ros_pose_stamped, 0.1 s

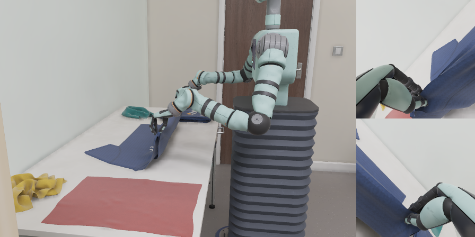R 468 -326 956, 22 0 -98, 98 -1 22, 0, tips 13 31 105, 19 42 105, 3 40 104. L 473 287 956, 22 0 -98, -98 1 -22, 1, tips 14 -29 105, 18 -42 106, 4 -43 106. Base. Camera 186 1578 1359, 15 -96 -25, -99 -15 0
right_pose: {position: {x: 0.4681, y: -0.3255, z: 0.9557}, orientation: {x: 0.706, y: 0.700, z: 0.080, w: 0.078}}
right_gripper: {position: 0.0000}
right_thumb: {thumb_x: 0.0131, thumb_y: 0.0310, thumb_z: 0.1050}
right_index: {index_x: 0.0186, index_y: 0.0416, index_z: 0.1054}
right_middle: {middle_x: 0.0035, middle_y: 0.0405, middle_z: 0.1043}
left_pose: {position: {x: 0.4728, y: 0.2873, z: 0.9562}, orientation: {x: -0.700, y: 0.705, z: -0.079, w: 0.079}}
left_gripper: {position: 0.0012}
left_thumb: {thumb_x: 0.0139, thumb_y: -0.0287, thumb_z: 0.1050}
left_index: {index_x: 0.0181, index_y: -0.0425, index_z: 0.1056}
left_middle: {middle_x: 0.0042, middle_y: -0.0426, middle_z: 0.1056}
base: {forward: 0.0000, left: 0.0000, turn_left: 0.000}

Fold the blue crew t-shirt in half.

right_pose: {position: {x: 0.4499, y: -0.3257, z: 0.9367}, orientation: {x: 0.704, y: 0.698, z: 0.095, w: 0.093}}
right_thumb: {thumb_x: 0.0191, thumb_y: 0.0727, thumb_z: 0.0774}
right_index: {index_x: 0.0129, index_y: 0.0132, index_z: 0.0863}
right_middle: {middle_x: 0.0046, middle_y: 0.0287, middle_z: 0.0963}
left_pose: {position: {x: 0.4541, y: 0.2878, z: 0.9371}, orientation: {x: -0.698, y: 0.704, z: -0.092, w: 0.095}}
left_gripper: {position: 0.0000}
left_thumb: {thumb_x: 0.0197, thumb_y: -0.0713, thumb_z: 0.0781}
left_index: {index_x: 0.0140, index_y: -0.0141, index_z: 0.0875}
left_middle: {middle_x: 0.0042, middle_y: -0.0279, middle_z: 0.0965}
